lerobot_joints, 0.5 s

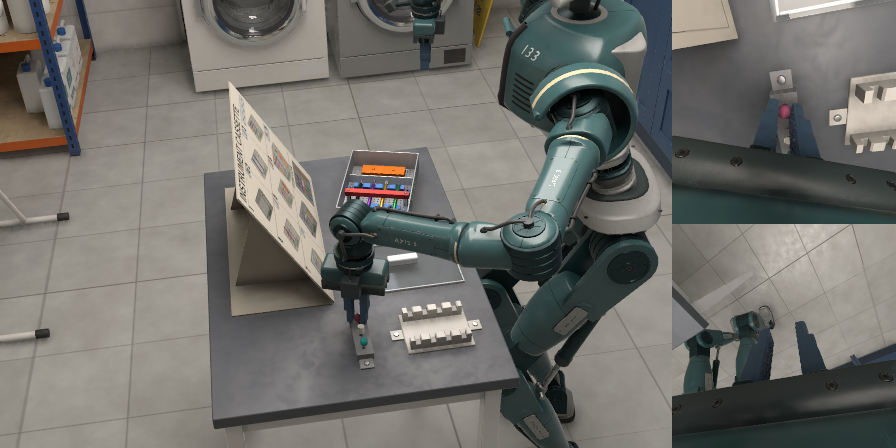R joints 106 97 -102 131 -89 95 43, 292 -387 952, -1 0 -100, -14 -99 0, 26. L joints 69 69 -78 96 81 -83 -74, 446 390 854, 0 0 -100, -98 21 0, 13. Torso joints 369. Base. Camera 385 1587 1968, 6 -79 -60, -100 -3 -5
{"right_j1.pos": 105.8, "right_j2.pos": 96.6, "right_j3.pos": -101.5, "right_j4.pos": 130.8, "right_j5.pos": -88.6, "right_j6.pos": 94.7, "right_j7.pos": 42.6, "right_grip.pos": 24, "left_j1.pos": 68.6, "left_j2.pos": 68.6, "left_j3.pos": -77.8, "left_j4.pos": 96.5, "left_j5.pos": 81.5, "left_j6.pos": -83.3, "left_j7.pos": -74.3, "left_grip.pos": 12, "t1.pos": 369.5, "forward.pos": 0.0, "left.pos": 0.0, "turn_left.pos": 0.0}

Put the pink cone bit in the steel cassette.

{"right_j1.pos": 105.8, "right_j2.pos": 96.6, "right_j3.pos": -101.5, "right_j4.pos": 130.8, "right_j5.pos": -88.6, "right_j6.pos": 94.7, "right_j7.pos": 42.5, "right_grip.pos": 24, "left_j1.pos": 70.4, "left_j2.pos": 69.2, "left_j3.pos": -76.5, "left_j4.pos": 97.6, "left_j5.pos": 82.6, "left_j6.pos": -86.1, "left_j7.pos": -74.1, "left_grip.pos": 0, "t1.pos": 369.5, "forward.pos": 0.1, "left.pos": 0.1, "turn_left.pos": 0.0}
